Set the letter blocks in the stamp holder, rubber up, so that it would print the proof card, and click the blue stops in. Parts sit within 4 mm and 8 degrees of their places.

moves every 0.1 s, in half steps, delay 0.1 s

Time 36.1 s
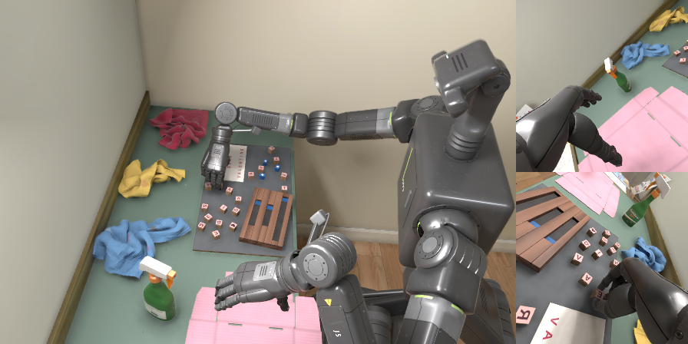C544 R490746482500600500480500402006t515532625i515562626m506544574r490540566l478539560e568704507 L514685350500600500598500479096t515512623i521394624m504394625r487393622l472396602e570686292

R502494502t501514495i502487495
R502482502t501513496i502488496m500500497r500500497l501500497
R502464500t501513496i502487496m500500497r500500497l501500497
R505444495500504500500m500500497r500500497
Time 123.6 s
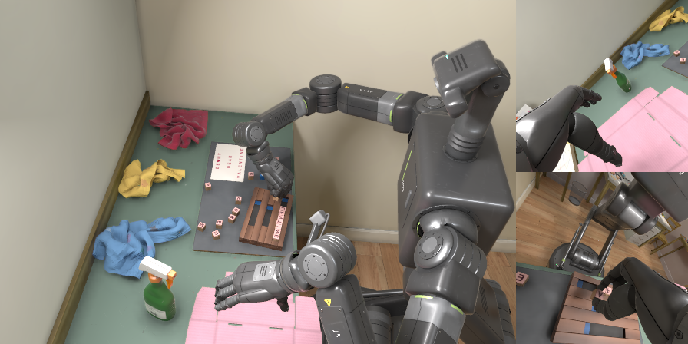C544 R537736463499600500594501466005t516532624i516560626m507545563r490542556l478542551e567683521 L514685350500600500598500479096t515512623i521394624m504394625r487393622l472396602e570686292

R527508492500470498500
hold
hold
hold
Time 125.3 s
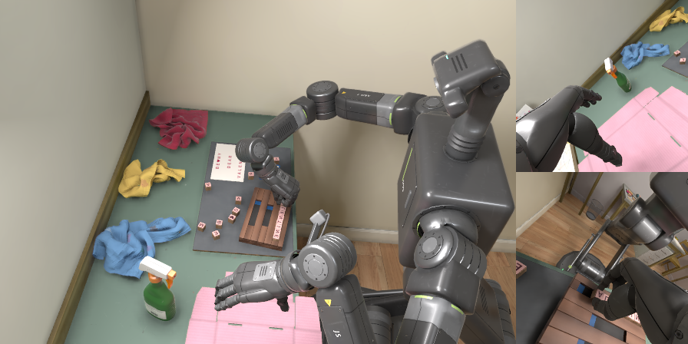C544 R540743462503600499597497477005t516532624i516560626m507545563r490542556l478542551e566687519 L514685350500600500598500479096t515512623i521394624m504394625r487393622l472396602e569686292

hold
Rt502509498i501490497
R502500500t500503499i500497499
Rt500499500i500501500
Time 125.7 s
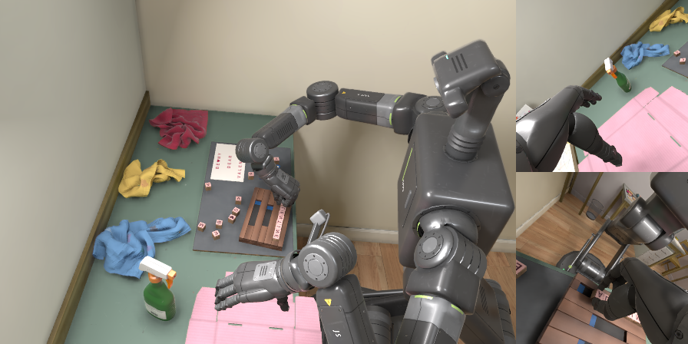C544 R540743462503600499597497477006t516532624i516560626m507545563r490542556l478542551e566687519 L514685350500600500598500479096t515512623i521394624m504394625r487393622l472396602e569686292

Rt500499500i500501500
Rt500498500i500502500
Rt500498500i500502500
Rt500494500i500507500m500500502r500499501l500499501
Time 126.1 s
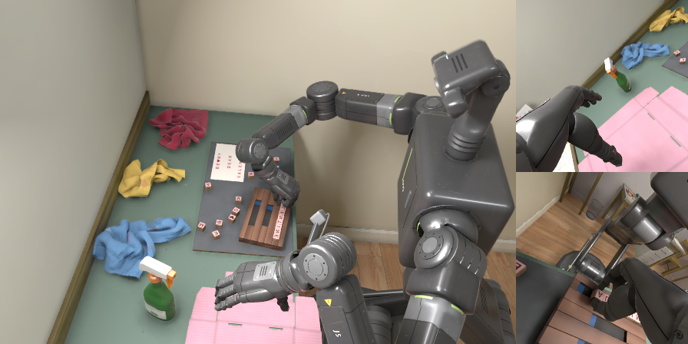C544 R540743462503600499597497477009t516530624i516563626m507545563r490542556l478542551e566687519 L514685350500600500598500479096t515512623i521394624m504394625r487393622l472396602e569686292

Rt500494500m500501504r500497503
Rt499495500i499504499m500499506r500499506l501498505
Rt499497500m499500506r500499505l500499504
Rm500499504l501499506
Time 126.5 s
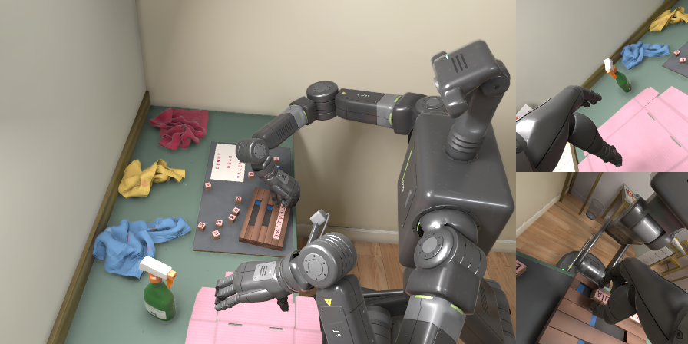C544 R540743462503600499597497477018t515524624i515568625m506544569r490540561l478540555e566687519 L514685350500600500598500479096t515512623i521394624m504394625r487393622l472396602e569686292

Rm500500502r500500502
Rm500500502r500500502l501499503
Rm500500502r500500502
R502496502m500500502r500500502l500500501
R502486502t500500501m500500502r500500502
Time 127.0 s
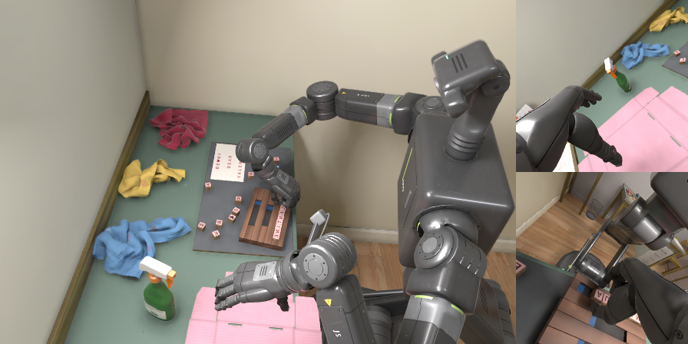C544 R540743462503600499597497477018t515523624i515569625m506544572r490540564l479539559e566687519 L514685350500600500598500479096t515512623i521394624m504394625r487393622l472396602e569686292

R500472502
R494464503500508500500t500502500
R484462504500518500500m500499501
R465474509500542500500
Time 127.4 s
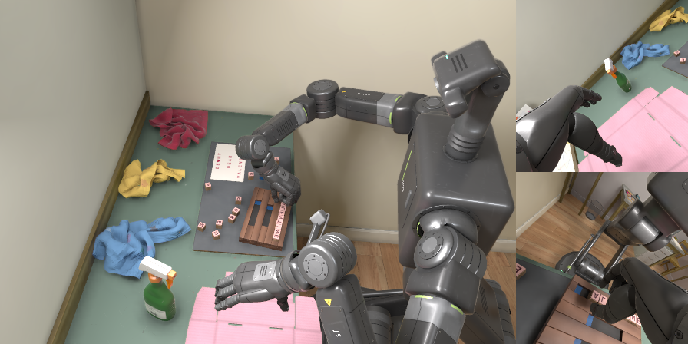C544 R539738462503600499597497474017t515524625i515569625m507544573r490540566l479539559e566685520 L514685350500600500598500479096t515512623i521394624m504394625r487393622l472396602e569686292

R445488511500564502500t500501500e510490515
R429498515500584502500e515494520
R421498516502592502500
R417498517502598502500
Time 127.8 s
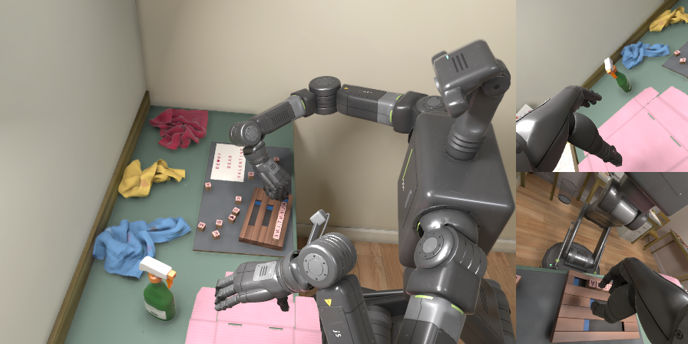C544 R529736464502600498578497437016t515525624i515569625m507543574r490540566l479539559e568683523 L514685350500600500598500479096t515512623i521394624m504394625r487393622l472396602e569686292

R417500517502598502500
R419506517502596502500e518502518
R425514516502588502500e514500514
R441518512502570502500
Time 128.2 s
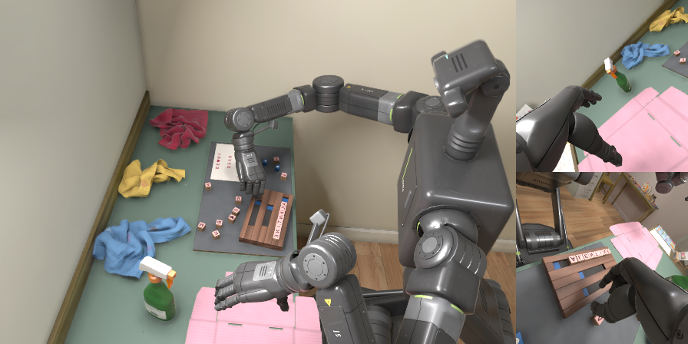C544 R513737467501600499526499403016t515526624i515569625m507543574r490540566l479539559e570684525 L514685350500600500598500479096t515512623i521394624m504394625r487393622l472396602e570686292

R461520507500548502500
R480514505500524502500
R494506503500510502500
hold
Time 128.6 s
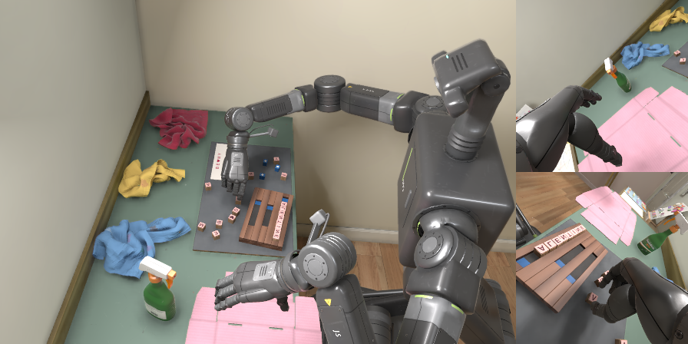C544 R506740468501600500498500400016t515526624i515569625m507543574r490540566l479539559e571685526 L514685350500600500598500479096t515512623i521394624m504394625r487393622l472396602e570686292

hold
hold
R502508500
R502518500500498502500
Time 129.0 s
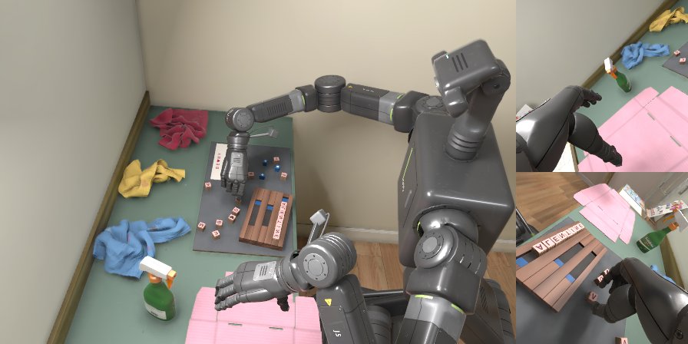C544 R506740468500600500497500400016t515526624i515569625m507543574r490540566l479539559e572685526 L514685350500600500598500479096t515512623i521394624m504394625r487393622l472396602e570686292

R502526500
R502526502
R502520502
R502514502
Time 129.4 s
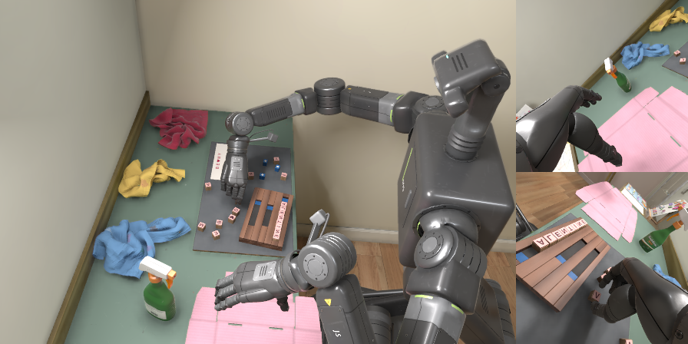C544 R506744468500600500498500400016t515526624i515569625m507543574r490540566l479539559e572687525 L514685350500600500598500479096t515512623i521394624m504394625r487393622l472396602e570686292

R502506500
hold
hold
R502498502
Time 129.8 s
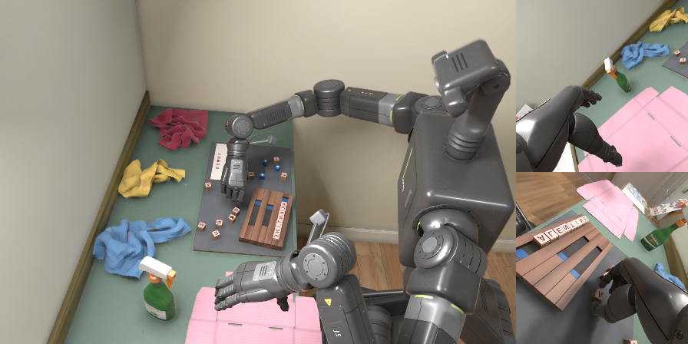C544 R506747468500600500498500400016t515526624i515569625m507543574r490540566l479539559e572688525 L514685350500600500598500479096t515512623i521394624m504394625r487393622l472396602e570686292

hold
Rt500505500i500497500
hold
Rt500505500i500497500
Rt500504500i500496500
Rt500504500
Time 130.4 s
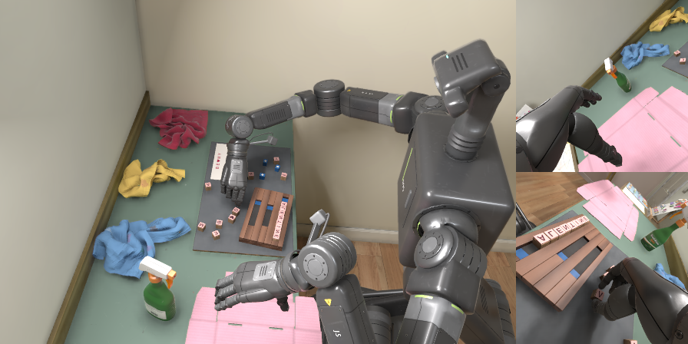C544 R506747468500600500498500400009t515531624i515566625m507543574r490540566l479539559e572688525 L514685350500600500598500479096t515512623i521394624m504394625r487393622l472396602e570686292

Rt500504500i500496500
Rt499505500i500496500
Rt500503499i500497499
Rt501508497i501493498m500500498r500501498l500500498
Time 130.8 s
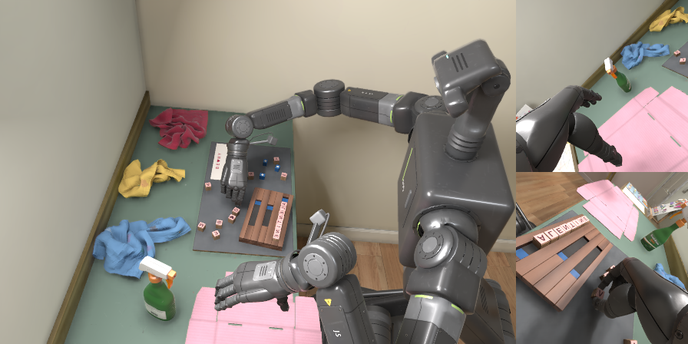C544 R506747468500600500498500400005t515534625i515563626m507543574r490540566l479539559e572688525 L514685350500600500598500479096t515512623i521394624m504394625r487393622l472396602e570686292

Rt502512495i502488496m500500497r500500497
R502490502m500500497r500500497l501500497
R502476502t501512496i502487496m500500497r500500497
R504456501500502500500m500500497r500500497l501501498
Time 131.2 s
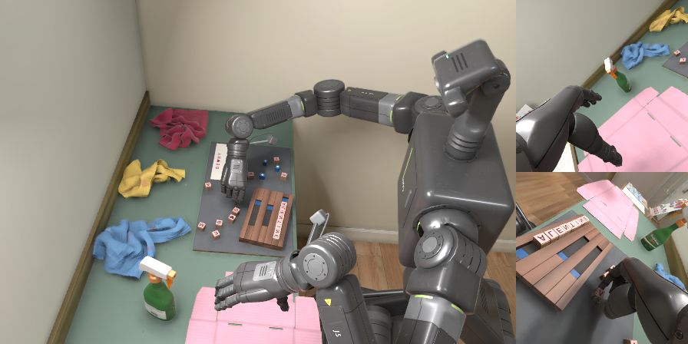C544 R506746468500600500498500400003t515535624i515563625m507543571r490540563l479539557e572688525 L514685350500600500598500479096t515512623i521394624m504394625r487393622l472396602e570686292

R508440499500506500500m500500497r500500497l500500498
R516444500500522500500e520470532
R530462500500542500500m500500497r500500497l500500498e540474547
R547486502500562500500e562480560
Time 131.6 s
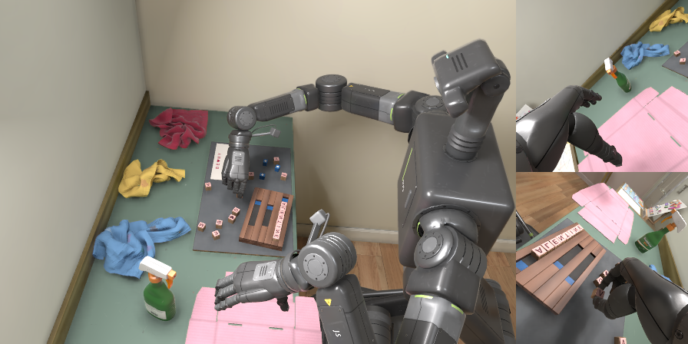C544 R507737468500600500489500401003t515535624i515562625m507543568r491540560l479539554e575683531 L514685350500600500598500479096t515512623i521394624m504394625r487393622l472396602e570686292

R559494500500578500500m500500497l500501498
R562498498498584500500m500500497r499501498l500501498e575496553
R566498495498588500500e576524539
R566498495498588498500e566538524
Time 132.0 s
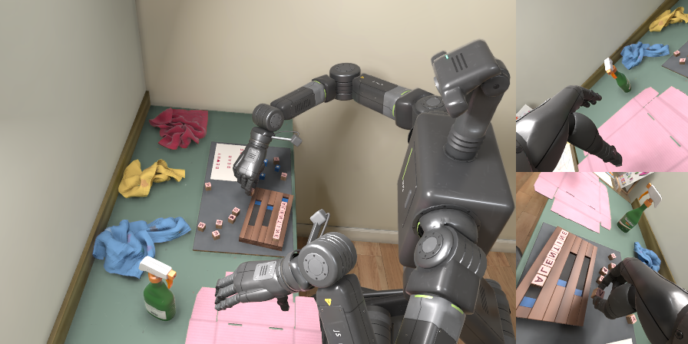C544 R518736468500600501444501417003t515535624i515562625m507544564r490541557l479541552e589682541 L515685350500600500598500479096t515512623i521394624m504394625r487393622l472396602e570686292

R564498498500590500500m500501499r500502499l500501499
R560498498500590500500
R560498498500590500500
R558500498500590500500
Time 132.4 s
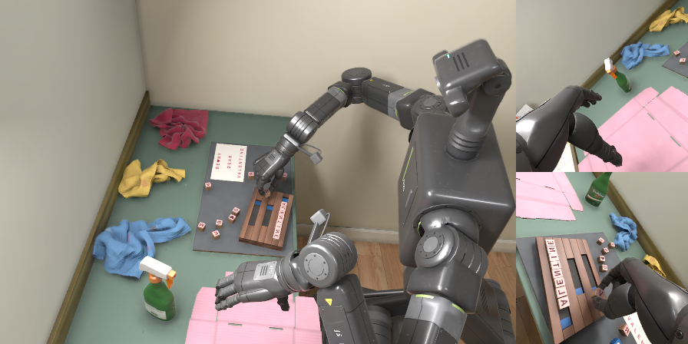C544 R528736467500600501411501453004t515535624i515562625m507544563r490542556l478542551e596687542 L515685350500600500598500479096t515512623i521394624m504394625r487393622l472396602e570686292

R556500499500586502500
R548504500500574502500
R536508501500554500500e475528475
R522510501500532498500e478510483
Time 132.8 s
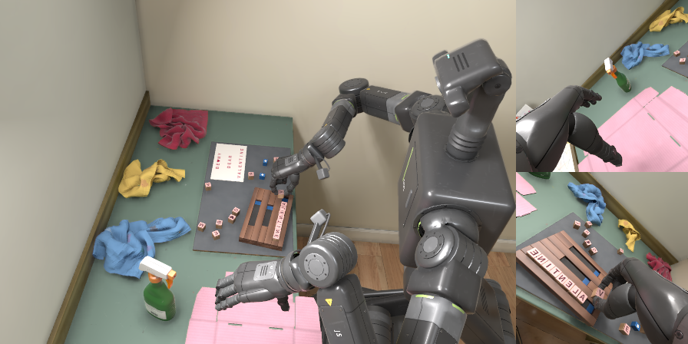C544 R540736467499600500401499511004t515535624i515562625m507544563r490542556l478542551e594697538 L515685350500600500598500479096t515512623i521394624m504394625r487393622l472396602e570686292

R510506501502514498500e483500492
Re491498495
hold
hold
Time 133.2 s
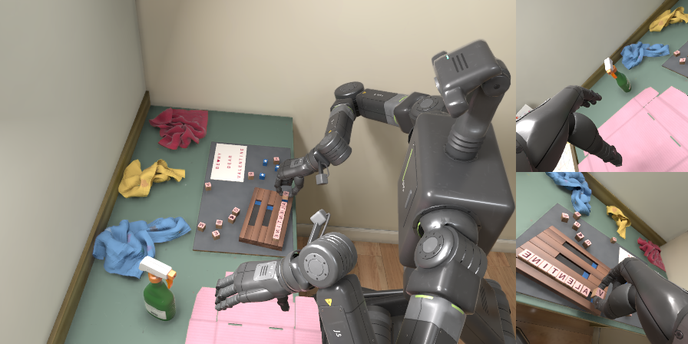C544 R541737467500600500402500521004t515535624i515562625m507544563r490542556l478542551e592697537 L515685350500600500598500479096t515512623i521394624m504394625r487393622l472396602e570686292

hold
hold
R500500500
R500502500
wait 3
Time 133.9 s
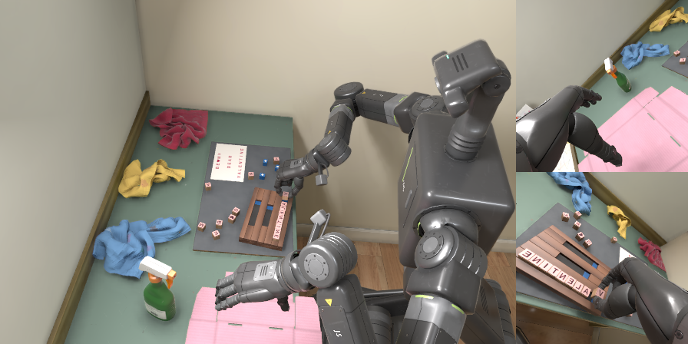C544 R541738467500600500402500520004t515535624i515562625m507544563r490542556l478542551e592697537 L515685350500600500598500479096t515512623i521394624m504394625r487393622l472396602e570686292

hold
R502502500500500502500
R504506499501500506500
R504510499501500506500
R502510500503500506500
R500510500502500504500
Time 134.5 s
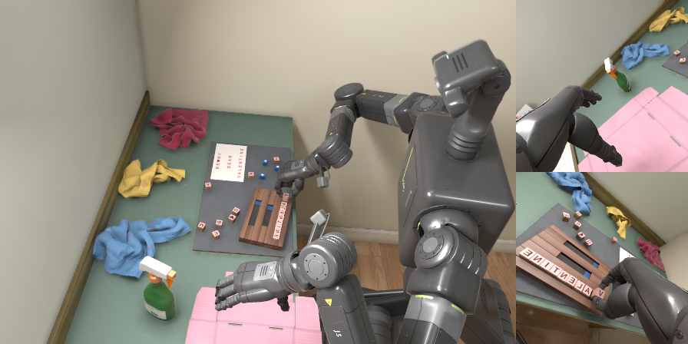C544 R542739467497600501402497520004t515535624i515562625m507544563r490542556l478542551e593698536 L515685350500600500598500479096t515512623i521394624m504394625r487393622l472396602e570686292

R502510500
R500510502
R500510500
R500510500t501511497r500501500
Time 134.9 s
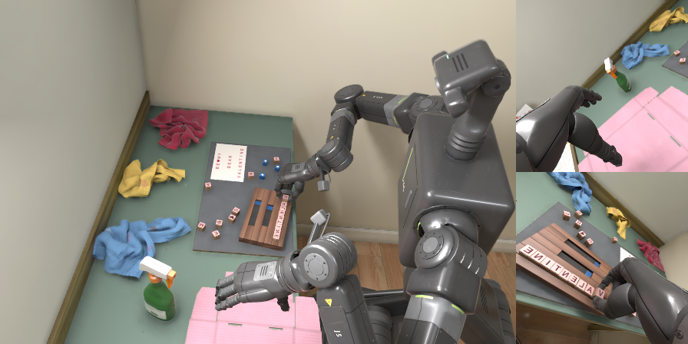C544 R542741466496600502402496520004t515535624i515562625m507544563r490542556l478542551e593699536 L515685350500600500598500479096t515512623i521394624m504394625r487393622l472396602e570686292

R500508498
hold
R500502500
hold
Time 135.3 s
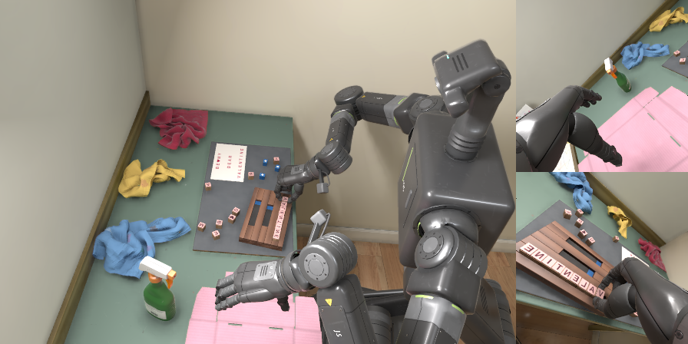C544 R541743466496600502402496520004t515534624i515562625m507544563r490543556l478542551e593700535 L515685350500600500598500479096t515512623i521394624m504394625r487393622l472396602e570686292

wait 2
Rt501506498i501494498
Rt500499500i500499500
Ri500501500
Rt500499500i500502500
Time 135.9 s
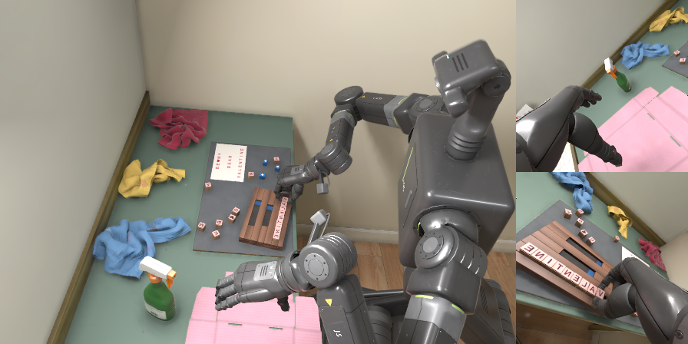C544 R541743466496600502402496520006t515533624i515563625m507544563r490543556l478542551e593700535 L515685350500600500598500479096t515512623i521394624m504394625r487393622l472396602e570686292

Rt500498500i500502500
Rt500497500i500503500
Rt500494500i500504500m500499504r500498503l500499503
Ri500502500m500499506r500497504
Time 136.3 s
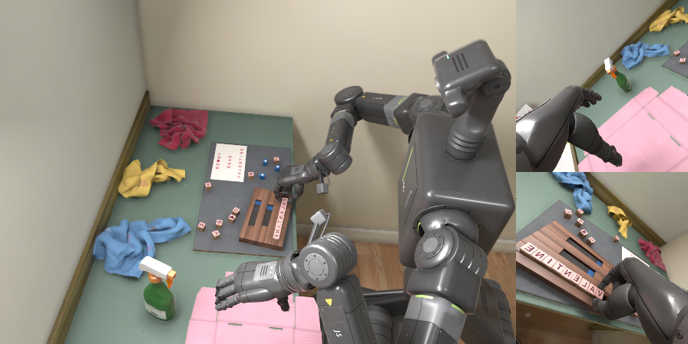C544 R541743466496600502402496520010t515530624i515566625m507544563r490543556l478542551e593700535 L515685350500600500598500479096t515512623i521394624m504394625r487393622l472396602e570686292

Rt500496500i500501500m499500506r500498507l501498506
Rm499500506
Rm500500505r500500504l500500503
Rm500499503l500500502
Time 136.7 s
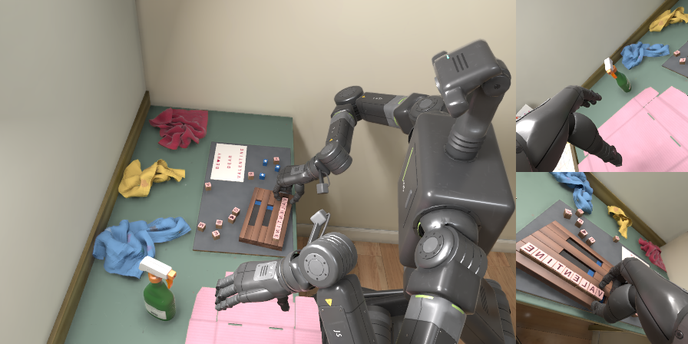C544 R541743466496600502402496520015t515526624i515568625m506543571r490540563l479539557e593700535 L515685350500600500598500479096t515512623i521394624m504394625r487393622l472396602e570686292

Rm500500502r500500502l500500502
Rr500500502
R502492502m500501501
R502480502
R498468502500496500500
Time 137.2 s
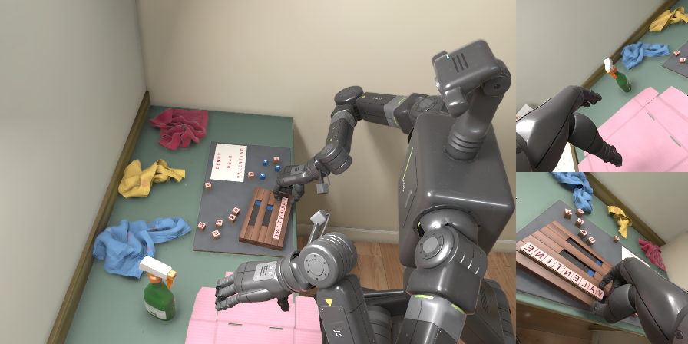C544 R542742466496600502402496520015t515526624i515568625m506543574r490540566l478540559e593700536 L515685350500600500598500479096t515512623i521394624m504394625r487393622l472396602e570686292

R495462507500490500500
R486468516500474500500
R476482529498450498500
R467494543500430498500e566426558
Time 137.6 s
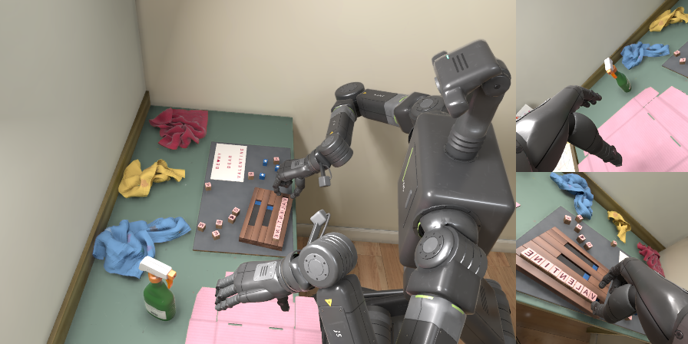C544 R540736467496600502401496510015t515526624i515568625m506544574r490540566l478540559e596693540 L515685350500600500598500479096t515512623i521394624m504394625r487393622l472396602e570686292

R462500551500418498500
R458498550498414498500
R460498548498418498500e527440525
R461496543498426500500
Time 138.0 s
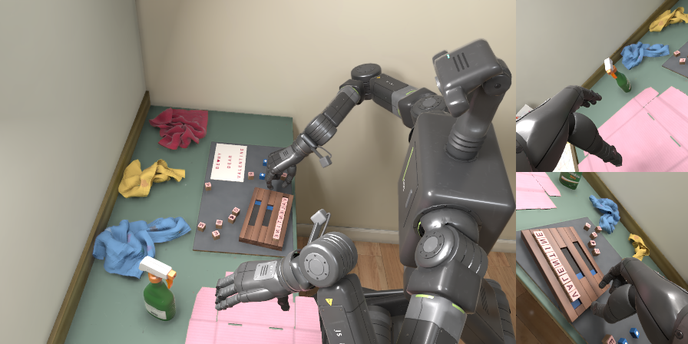C544 R533736476498600500409498459015t515526624i515568625m506544574r490540566l478540559e605681548 L515685350500600500598500479096t515512623i521394624m504394625r487393622l472396602e570686292

R463498543498430500500
R463498541500430500500
R463498541500428500500
R461498543502420500500
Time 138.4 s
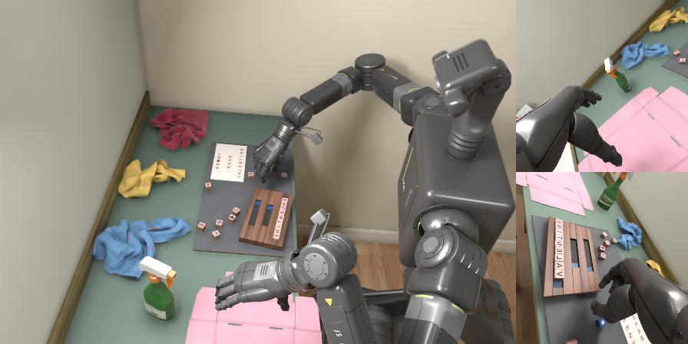C544 R526736484499600499436499423015t515526624i515568625m506544574r490540566l478540559e602677548 L515685350500600500598500479096t515512623i521394624m504394625r487393622l472396602e570686292

R459500544500416498500
R459506544500414500500
R463514539500422500500
R474520532502440500500
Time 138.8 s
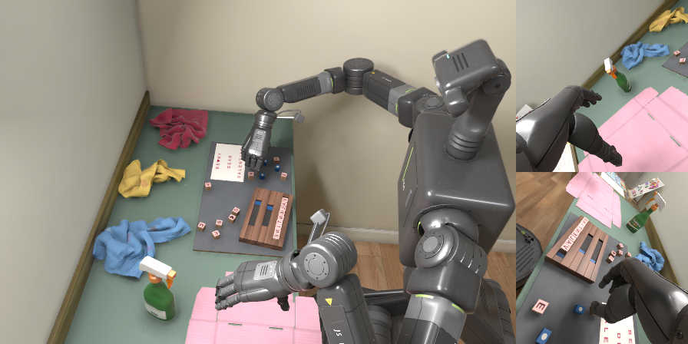C544 R518737492500600499483499401015t515526624i515568625m506544574r490540566l478540559e589681541 L515685350500600500598500479096t515512623i521394624m504394625r487393622l472396602e570686292

R482518520502462500500
R493512511502482500500
hold
hold
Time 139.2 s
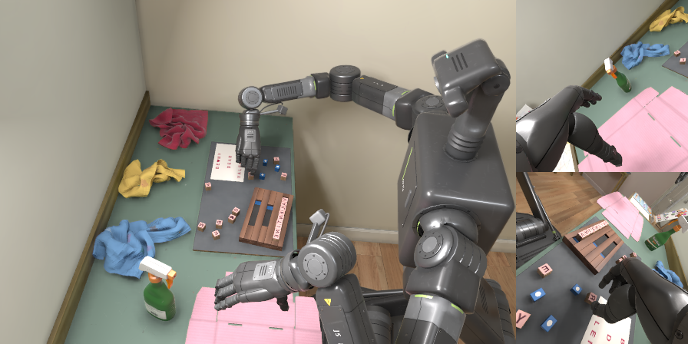C544 R515740496500600500506500400015t515526624i515568625m506544574r490540566l478540559e583682537 L514685350500600500598500479096t515512623i521394624m504394625r487393622l472396602e570686292

R502498502500500502500
hold
hold
R502498500
hold
